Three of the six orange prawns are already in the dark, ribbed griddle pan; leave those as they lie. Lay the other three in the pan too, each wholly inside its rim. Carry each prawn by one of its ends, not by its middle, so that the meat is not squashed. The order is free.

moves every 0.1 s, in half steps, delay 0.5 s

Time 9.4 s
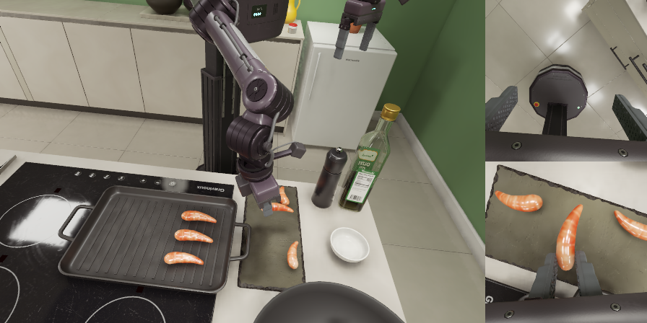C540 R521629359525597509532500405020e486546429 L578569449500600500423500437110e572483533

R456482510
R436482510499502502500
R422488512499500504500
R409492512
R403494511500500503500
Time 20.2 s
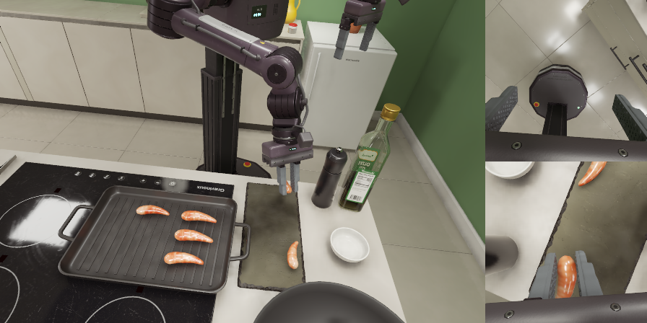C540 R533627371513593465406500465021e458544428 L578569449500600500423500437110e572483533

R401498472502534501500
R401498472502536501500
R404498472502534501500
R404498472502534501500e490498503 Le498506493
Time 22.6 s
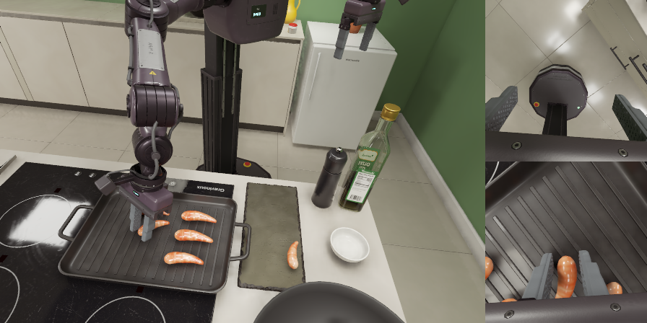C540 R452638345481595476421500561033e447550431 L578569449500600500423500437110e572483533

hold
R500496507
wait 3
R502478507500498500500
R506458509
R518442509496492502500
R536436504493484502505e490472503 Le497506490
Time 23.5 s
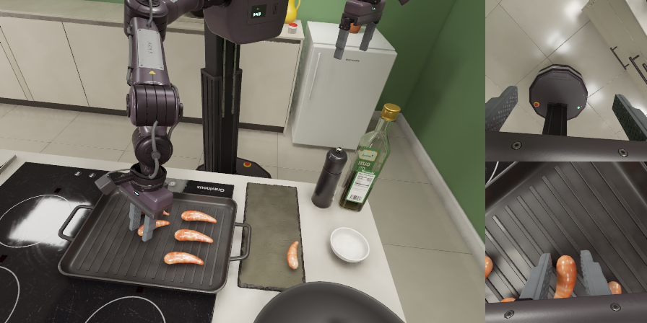C540 R452638345481595476421500561033e447550431 L578569449500600500423500437110e572483533

R566452494492478504500
R594474487491474506500
R607488482491474506500
R608494478491474506500
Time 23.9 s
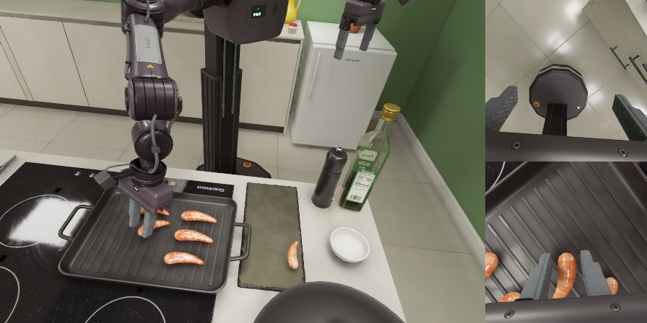C540 R453632346481595475420500560033e443547432 L578569449500600500423500437110e572483533

R605494478489474505500
R605494483490472503500
R605492483489472502500e567500490
R607492482489474502500
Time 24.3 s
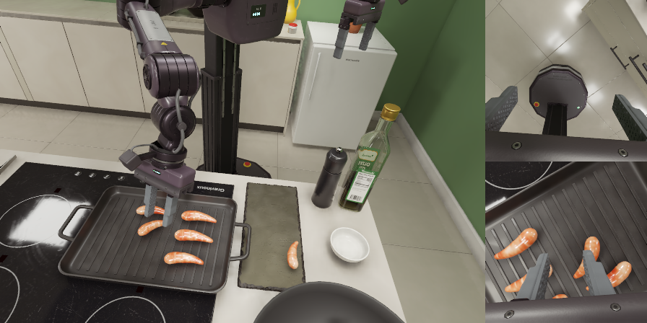C540 R469623343483592466411500545038e448544431 L578569449500600500423500437110e572483533

R607492482489474502500
R607496482489472502500
R599498483490474500500
R588500485491478498500
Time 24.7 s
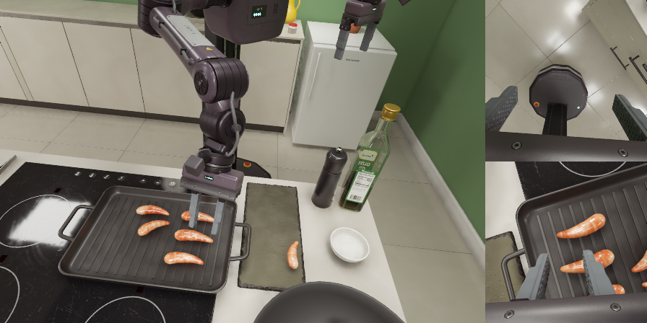C540 R493623338488589456403500525038e461544428 L578569449500600500423500437110e572483533

R573506489491482498500
R555514496493486500500
R540516500496490499500
R526516502
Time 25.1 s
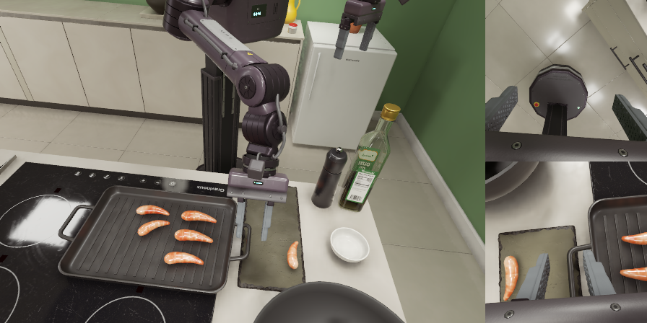C540 R518622333497585448400500505038e477546428 L578569449500600500423500437110e572483533

R512508504
hold
hold
hold
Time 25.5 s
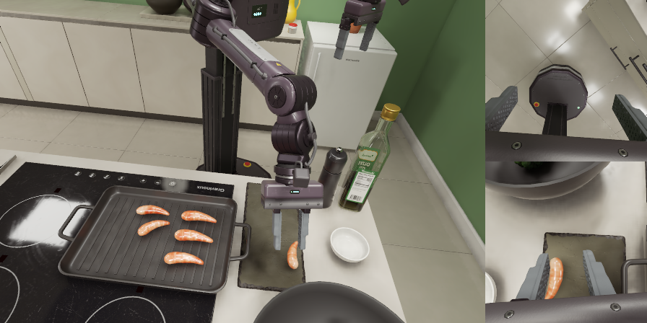C540 R533625330505582444400500492038e489550430 L578569449500600500423500437110e572483533

hold
hold
R497496510
R495496514
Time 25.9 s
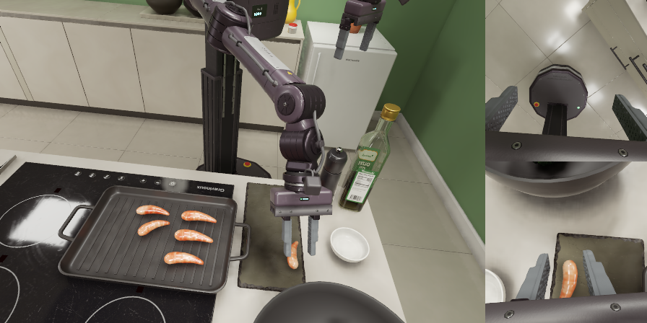C540 R536627329505582443400500491038e494552432 L578569449500600500423500437110e572483533

hold
hold
hold
hold
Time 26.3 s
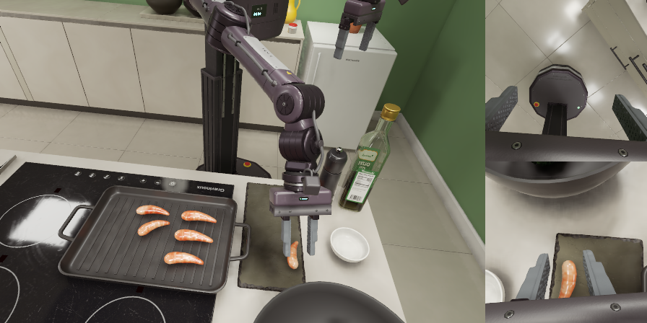C540 R535627329506582443400500491038e494552432 L578569449500600500423500437110e572483533

R498518509
R497538508499500502497
R498540506
R497534508
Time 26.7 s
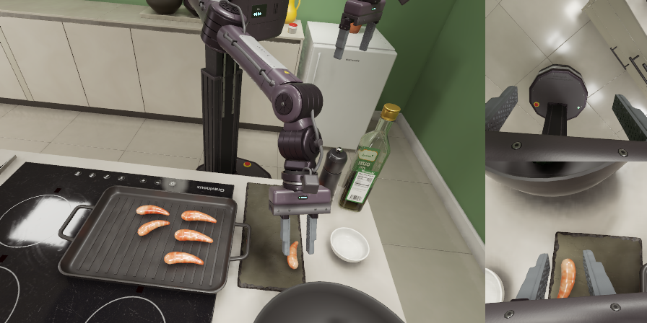C540 R535627329506582443400500491038e491552431 L578569449500600500423500437110e572483533

R500524510e523530517 Le500508493
R496514509500500500497e509516512
R492516514
R490518517502500501497
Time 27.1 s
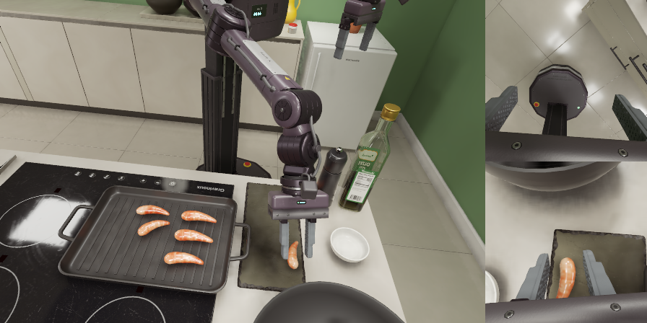C540 R535633329505582443400500491038e500558435 L578569449500600500423500437110e572483533

hold
R494494508500500500497
hold
R496494512500500500497
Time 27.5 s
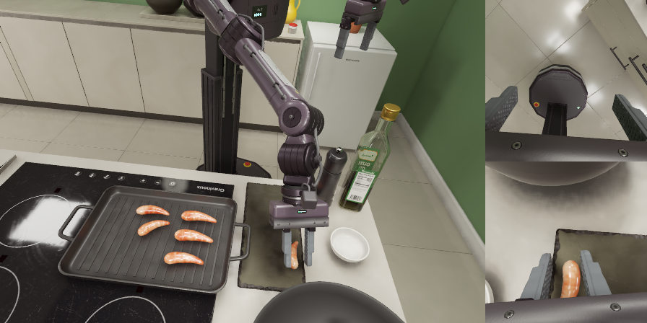C540 R536638329506582443400500490032e502562437 L578569449500600500423500437110e572483533

hold
R496494509499500502497
R496496509
R496496512500500500497
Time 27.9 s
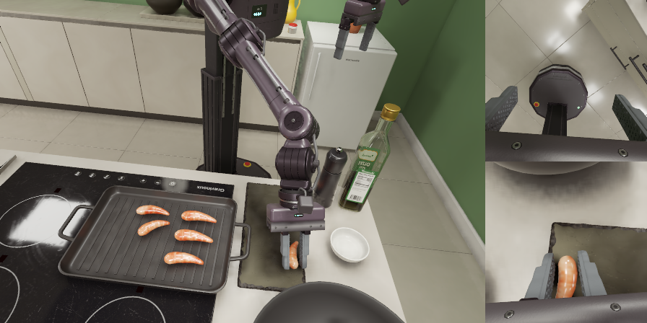C540 R535639329506582443400500490026e502563437 L578569449500600500423500437110e572483533

R495490511
R495480511e487478488
R496466509e477462481
R497454510e471458479
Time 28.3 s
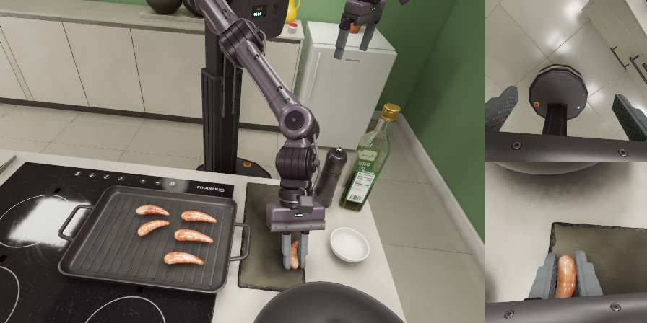C540 R535639329505582443400500490021e503563438 L578569449500600500423500437110e572483533

R496454512e475466487
R497458510
R497472510
hold
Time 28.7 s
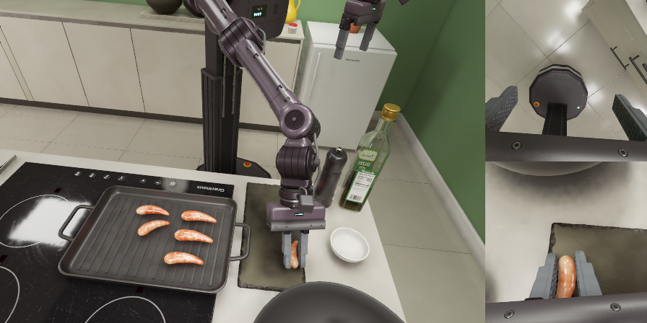C540 R535637329505582443400500491020e499557435 L578569449500600500423500437110e572483533

hold
hold
R494496508
R475488507500504500500
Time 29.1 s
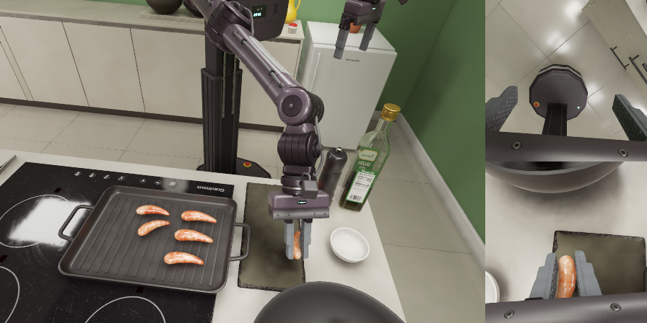C540 R535628329505582443400500491019e494550431 L578569449500600500423500437110e572483533

R452482504500508500500
R431482496501510498500
R416488486503514500500
R405494477502518501500
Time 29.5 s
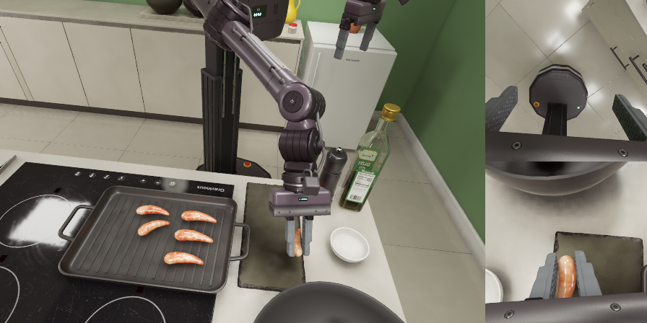C540 R535628329505582443400500491019e493550431 L578569449500600500423500437110e572483533

R402496475502518501500
R396496476503520500500
R397496484503520500500
R404496496500518500500
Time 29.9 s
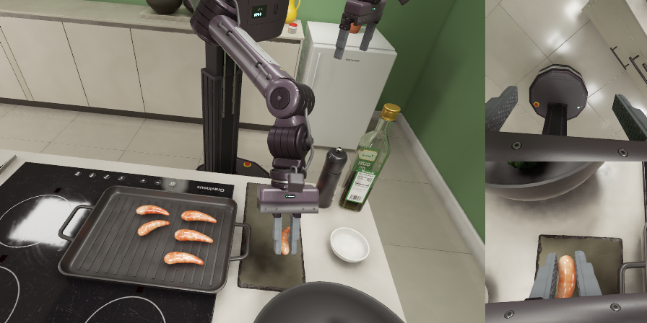C540 R523625328502583444400500497020e483546429 L578569449500600500423500437110e572483533

R410496508500516500500
R405496517503516500500
R400498528503518500500
R398498534503520500500
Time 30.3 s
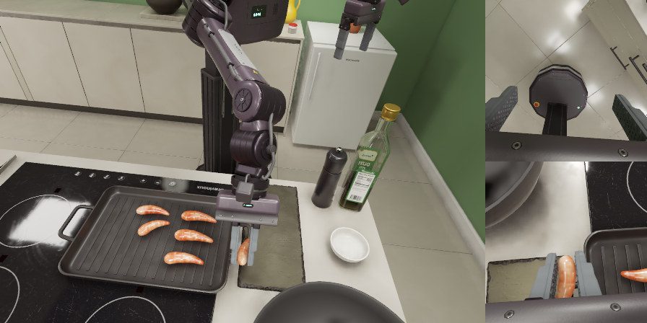C540 R501625320493584446401500512020e483551429 L578569449500600500423500437110e572483533

R400498538503518500500
R416508537502516501500
R434524529500514500500
R457536521501510498500
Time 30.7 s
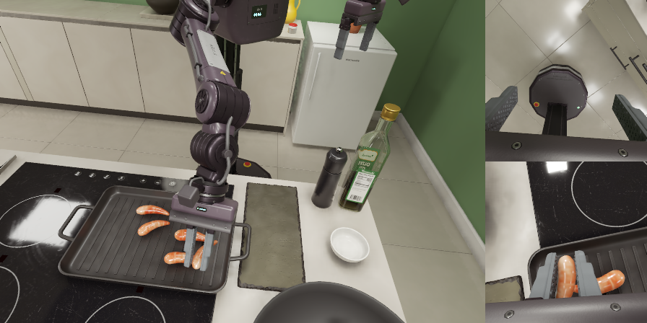C540 R480625321487585449403500525020e467548428 L578569449500600500423500437110e572483533

R482540511501506498500
R495534506
R501524506
R501512506499500502513
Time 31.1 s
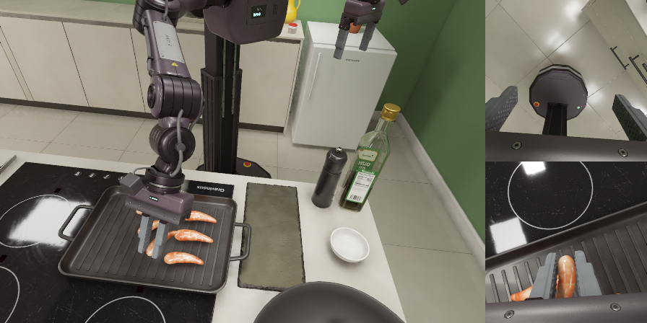C540 R460627327480585452407500538020e451547430 L578569449500600500423500437110e572483533

R498502506
R498498506
hold
hold
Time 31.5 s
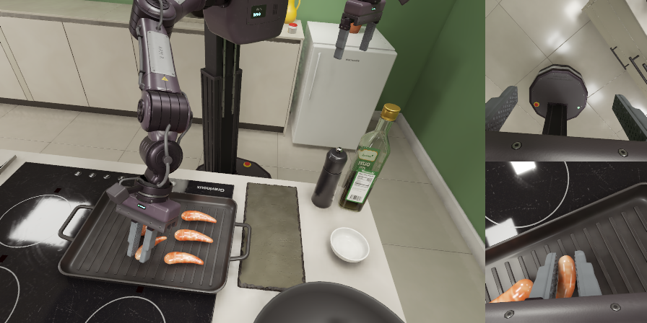C540 R456636329479586453409500541020e452551430 L578569448500600500423500437110e572483533

hold
hold
hold
hold
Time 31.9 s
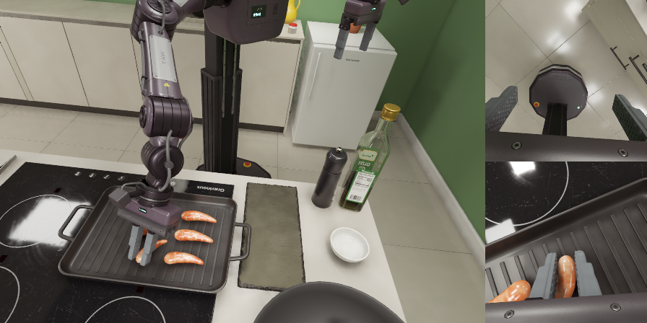C540 R455637329478586453409500542021e452551430 L578569449500600500423500437110e572483533

hold
R503496502
hold
R502496504
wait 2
R501478508
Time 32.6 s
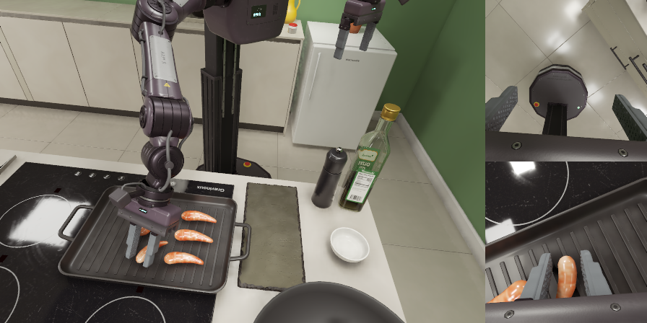C540 R455637329478586453409500542033e453551430 L578569449500600500423500437110e572483533

R504458515
R504442528
R506434539500500500538
R504432555
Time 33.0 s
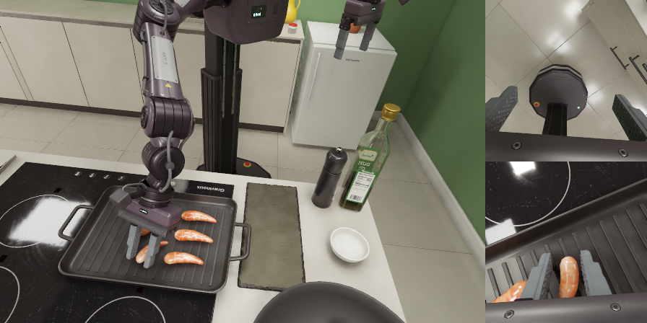C540 R456637328478586453409500541033e453551430 L578569449500600500423500437110e572483533

R503436567
R503446564
R502456558
R502466548
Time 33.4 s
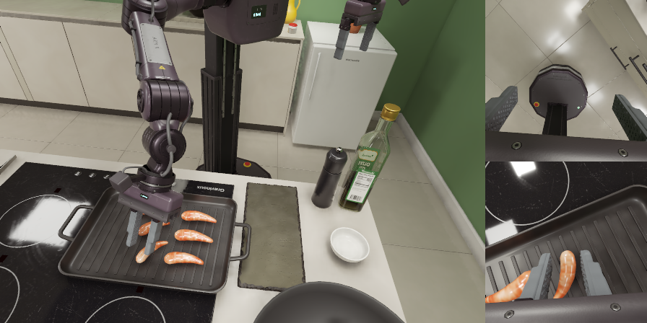C540 R457626333478585453409500541033e443545432 L578569449500600500423500437110e572483533

R501476536
R500486520
hold
hold
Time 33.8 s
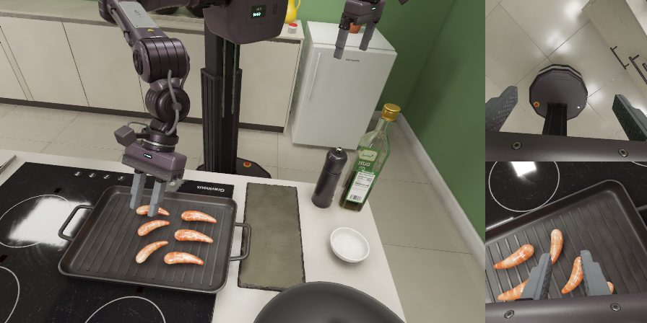C540 R457614346479585453409500541033e430542439 L578569449500600500423500437110e572483533

hold
hold
hold
hold
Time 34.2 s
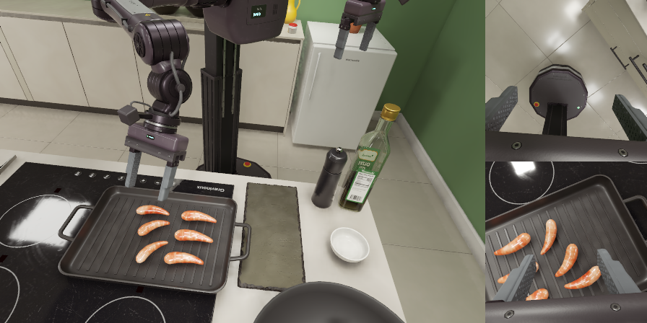C540 R457611351478586453409500541071e426542441 L578569449500600500423500437110e572483533

hold
hold
R500498503
hold
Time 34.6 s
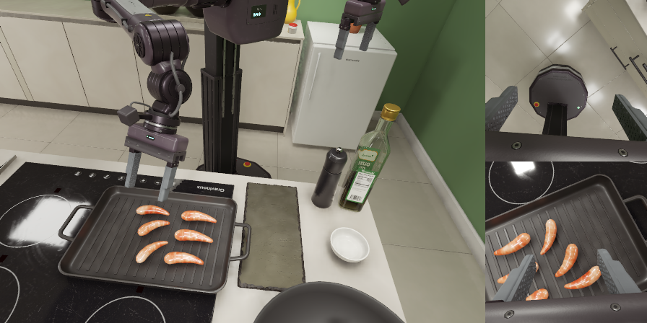C540 R457611351478586453409500541071e427542441 L578569449500600500423500437110e572483533

hold
hold
hold
hold
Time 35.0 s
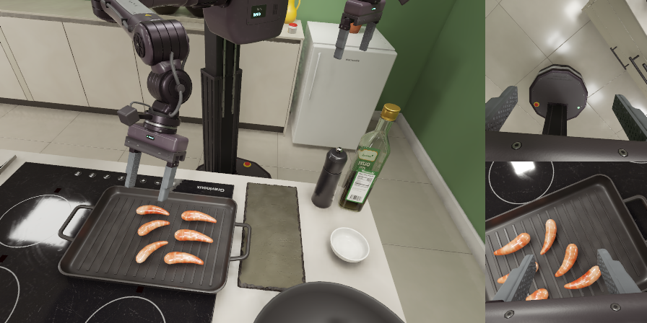C540 R457611351478586453409500541071e427542441 L578569449500600500423500437110e572483533

hold
hold
hold
hold
hold
hold
hold
hold
R502498504
done
